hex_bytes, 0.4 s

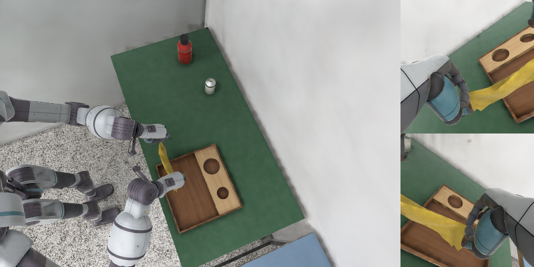R -76 1190 191, 0 100 -1, 93 1 37, 0, tips 25 51 132, 29 69 134, 8 56 79. L -156 1191 397, -1 100 0, -93 -1 -38, 0, tips 24 -52 132, 27 -70 135, 9 -56 78. Base. Camera 1387, 3 94 34, 100 -4 0

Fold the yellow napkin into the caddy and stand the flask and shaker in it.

3996EF80280E7F7818FFF800800800800800800800800800C6C9178087F4812817FFF800800800800800800800800800800800800
